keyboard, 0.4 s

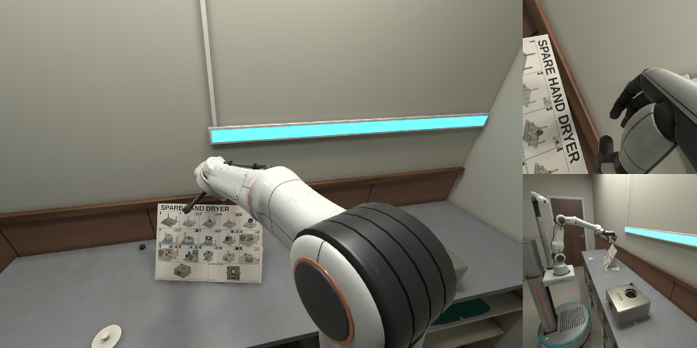R -163 440 696, 17 84 52, -61 -33 72, 19, tips 24 39 155, 24 95 157, 9 62 105, -14 57 94, -30 55 85. Base. Camera 776, 0 47 88, 100 0 0

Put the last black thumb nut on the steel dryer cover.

> a96 f1 s2 i3 q7 l6 x1
